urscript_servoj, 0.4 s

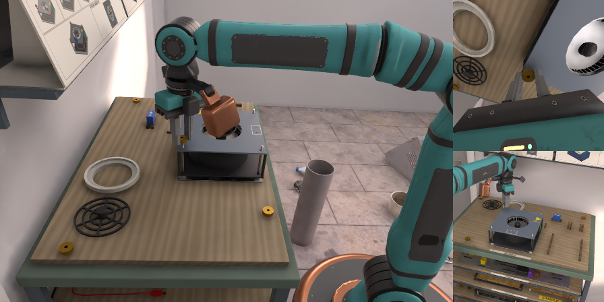R joints 7 1 94 0 86 -145, 660 -78 139, 0 0 -100, -68 -74 0, 25. Camera 528 585 560, 3 -83 -56, -99 -8 7
servoj([0.1293, 0.0118, 1.6386, 0.0012, 1.4929, -2.5278])
rq_move(198)

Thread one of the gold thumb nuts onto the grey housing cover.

servoj([0.1290, 0.0103, 1.6612, 0.0014, 1.4719, -2.5275])
rq_move(216)
